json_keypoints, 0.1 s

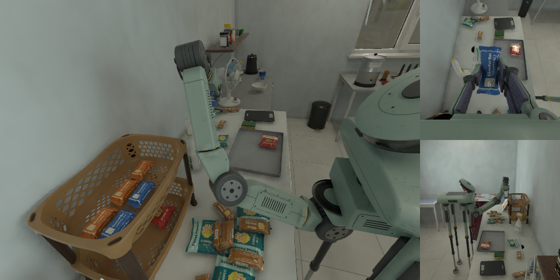R 648 -222 1355, 0 -72 -69, -100 1 0, 32. Base. Camera 455 456 1627, 26 -79 -56, -96 -26 -7
{"arm": {"points": [648.9, -135.2, 1438.2, 674.3, -222.2, 1355.5, 622.6, -221.8, 1355.3]}, "base": [0.0, 0.0, 0.000]}

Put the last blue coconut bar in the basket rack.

{"arm": {"points": [648.6, -135.8, 1438.4, 673.5, -222.8, 1355.7, 622.8, -222.3, 1355.4]}, "base": [0.0, 31.9, 0.001]}
